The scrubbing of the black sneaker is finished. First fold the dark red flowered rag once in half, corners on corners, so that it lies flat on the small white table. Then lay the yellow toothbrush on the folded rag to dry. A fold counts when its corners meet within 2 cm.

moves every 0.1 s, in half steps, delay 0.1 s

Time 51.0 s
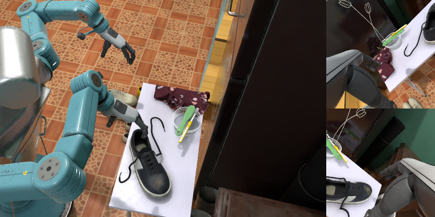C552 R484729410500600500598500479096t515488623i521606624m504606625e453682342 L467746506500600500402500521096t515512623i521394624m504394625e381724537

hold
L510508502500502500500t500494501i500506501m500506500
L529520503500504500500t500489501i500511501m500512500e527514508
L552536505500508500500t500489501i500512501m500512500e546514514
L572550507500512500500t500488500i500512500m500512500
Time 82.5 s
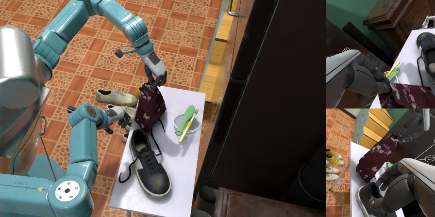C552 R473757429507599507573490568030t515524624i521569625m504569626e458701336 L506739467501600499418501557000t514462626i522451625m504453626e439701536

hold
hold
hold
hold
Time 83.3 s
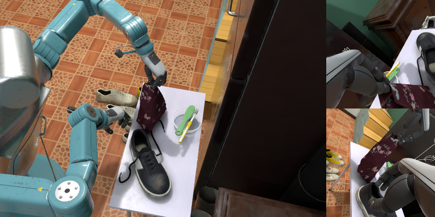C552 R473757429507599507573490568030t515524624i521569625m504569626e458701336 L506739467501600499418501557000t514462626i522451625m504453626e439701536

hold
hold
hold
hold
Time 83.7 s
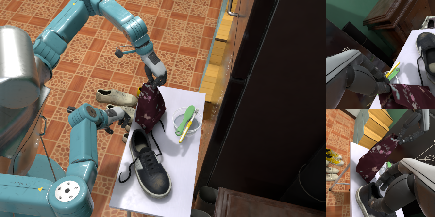C552 R473757429507599507573490568030t515524624i521569625m504569626e458701336 L506739467501600499418501557000t514462626i522451625m504453626e439701536

hold
hold
hold
hold
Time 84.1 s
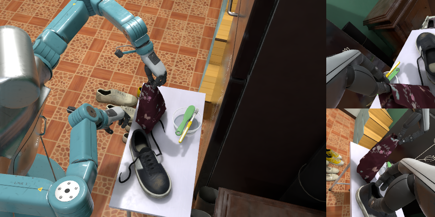C552 R473757429507599507573490568030t515524624i521569625m504569626e458701336 L506739467501600499418501557000t514462626i522451625m504453626e439701536

hold
hold
hold
hold
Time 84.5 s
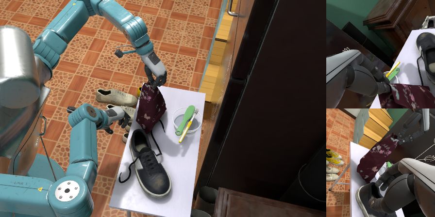C552 R473757429507599507573490568030t515524624i521569625m504569626e458701336 L506739467501600499418501557000t514462626i522451625m504453626e439701536

hold
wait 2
R502498501506504500500t500495500i500505500m500505500 L497490501502494501500
R506494500512508502500t500491500i500509500m500508500 L495480502504486500500
R509492499515512506500t500492500 L494470504507478498500e508490495
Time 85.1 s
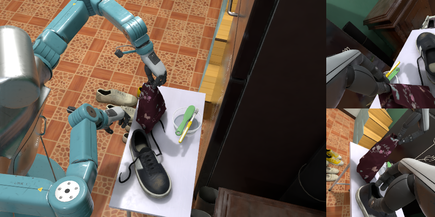C552 R473756429507599509574488566034t515523624i521571625m504572626e458702335 L506738467501600500417501555000t514462626i522451625m504453626e439701536

R511492500517516507500 L494466504509474499500
R510492502520518508500 L494464504508472501500
R511490500520518508500 L494460504509470499500
R511490500520516508500 L493460506509470499500
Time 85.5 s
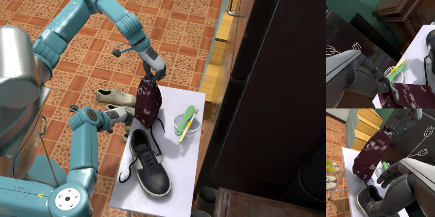C552 R475755430504598522582484555046t515516624i521578625m504577626e457706332 L504731468501600506408499539000t514462626i522451625m504453626e442696534

R513492501520516508500 L493460508509470499500
R513492501520518508500 L493462508508472501500
R513492501521518506500 L493464508510472502500
R510494502519516505500 L493472506510472502500
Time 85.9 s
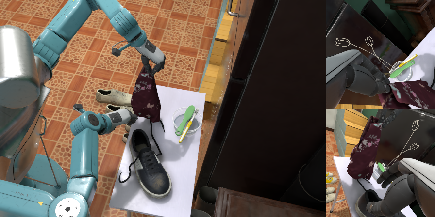C552 R478753431502594535589482543047t515516624i521578625m504577626e457712329 L503723470499599512402497518000t514462625i522451625m504453626e444689531

R511496500519516507500 L496480505509472504500
R513496501517516507500 L497484503509472505500
R512496502517514507500 L499486504510470506500e522470472
R512496502517514507500 L499486504510470506500e522472472
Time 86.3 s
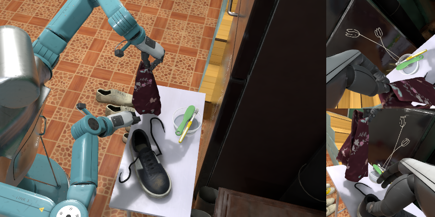C552 R480751431503588547594482530047t515516624i521578625m504577626e456717327 L502719471493598517400494498000t514462625i522451625m504453626e447682526

R512496502517514507500 L499486504509472505500
R512496502517514505500 L496486505509472505500
R513496501517514505500 L496486505510472506500
R513498501519516507500 L499486504510472506500e506460468
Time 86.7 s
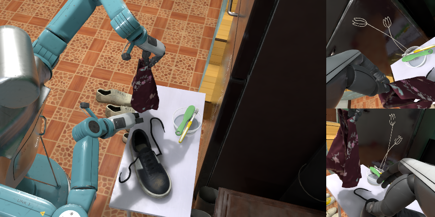C552 R483750432504582557597483518047t515516624i521578625m504577626e455722327 L501716473485596522403490476000t514462625i522451625m504453626e451676520

R510498502519516507500 L498486506509472505500e498454467
R510498502517514507500 L497486507509472505500e496454466
R512498502517514507500 L497486507509472505500e497458464
R513496501517516505500 L498486506509472505500e497460463
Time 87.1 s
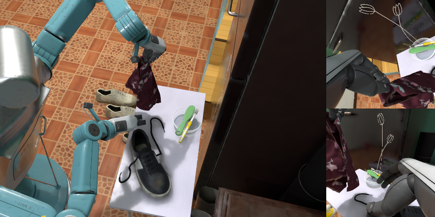C552 R485749433507574567599486506047t515516624i521578625m504577626e454728327 L500713474476594524411488457000t514462625i522451625m504453626e450667513

R512498502517516505500 L498486506509472505500e504470463
R512496502517514507500 L498486506509472505500
R512498502517514507500 L497488507510472506500
R510498502517514507500 L497488507510472506500
